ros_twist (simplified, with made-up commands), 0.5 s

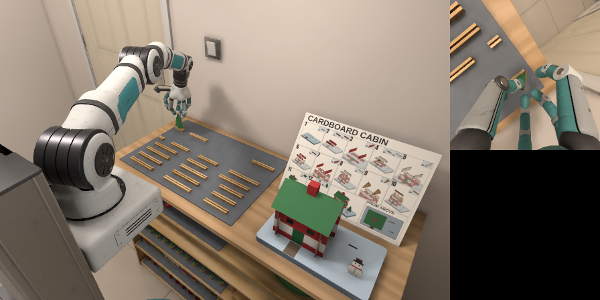R 739 367 915, 2 26 -97, 100 -7 0, 20, tips 0 -16 147, 41 -13 147, 11 15 146, -11 15 146, -41 -13 147. Base. Camera -161 -499 1577, 67 45 -59, 55 -84 -1

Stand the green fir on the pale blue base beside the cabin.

twist: {linear: {x: 0.001, y: 0.001, z: -0.092}, angular: {x: 0.00, y: 0.00, z: 0.00}}
gripper: {position: 0.020}
thumb: {thumb_x: 0.000, thumb_y: 0.000, thumb_z: 0.000}
index: {index_x: 0.000, index_y: 0.000, index_z: 0.000}
middle: {middle_x: 0.000, middle_y: 0.000, middle_z: 0.000}
ring: {ring_x: 0.000, ring_y: 0.000, ring_z: 0.000}
little: {little_x: 0.000, little_y: 0.000, little_z: 0.000}
cmd_vel: {linear: {x: 0.000, y: 0.000}, angular: {z: 0.000}}
